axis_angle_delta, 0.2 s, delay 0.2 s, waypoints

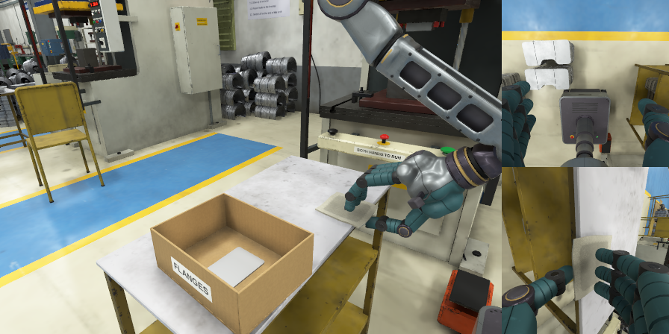R 90 -575 737, 0 -75 -66, 0 -66 75, 38, tips 0 -35 232, 37 31 234, 0 31 234, -37 30 233. L 653 -5 1032, 0 0 -100, 0 -100 0, 202, tips 0 120 232, 37 -117 234, 0 -117 234, -37 -117 234. Camera 813 -346 1169, -70 -60 -39, -64 77 -4

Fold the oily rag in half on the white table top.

right position: -0.2 -0.1 0.6; rotation: 0.95 -0.15 -0.28 0.6; gripper: 4.0; thumb: 0.0 0.0 0.0; index: 0.0 0.2 0.1; middle: 0.0 0.0 0.0; ring: 0.0 0.2 0.1
left position: 0.0 0.0 0.0; rotation: -0.55 -0.83 -0.05 0.1
